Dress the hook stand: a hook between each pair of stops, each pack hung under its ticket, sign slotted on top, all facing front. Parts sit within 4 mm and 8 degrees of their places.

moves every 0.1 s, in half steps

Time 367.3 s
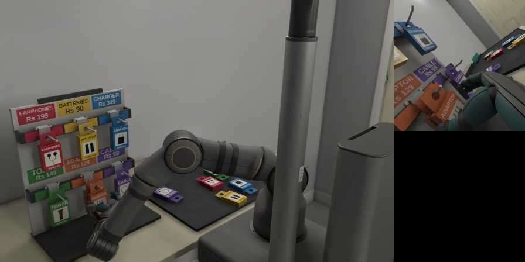C520 R429642493431501572572501569066t513500604i518578605m503578606e491585452

R532496469
R518498484
hold
hold
hold
B500496500
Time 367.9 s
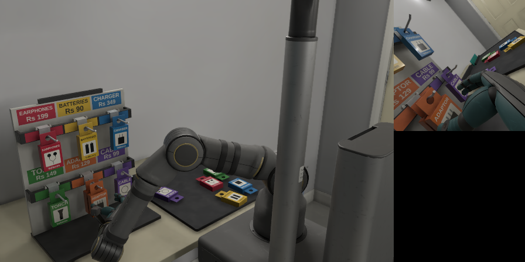C520 R432642490431501573573501569066t513500604i518578605m503578606e492583451

B499483500
B497467500
B496455501
B497455501
B498464501
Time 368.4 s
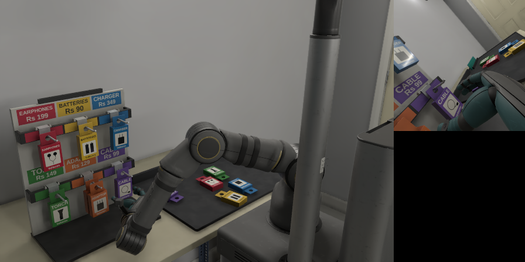C520 R446641501431500573573501569066t513500604i518578605m503578606e504582460

B499482500
hold
hold
hold
hold
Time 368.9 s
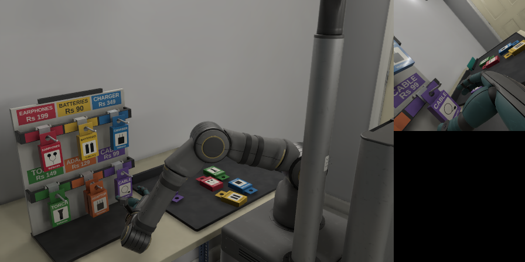C520 R448642502431501572572501569066t513500604i518578605m503578606e508583463

hold
hold
hold
R519496528489504488500
R539494556477508480500
R557492579467510470500
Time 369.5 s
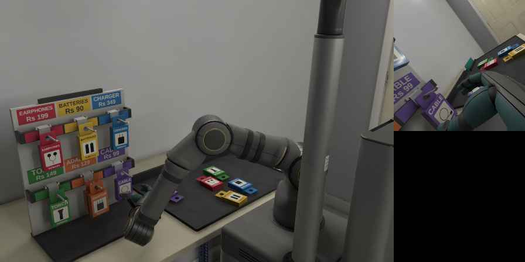C520 R451641507433510574574501567066t513500604i518578605m503578606e509579465

R565492589463510468500
R567494592462508466500
R569494598463508468500
R572496606463508468500
R574496612463508468500
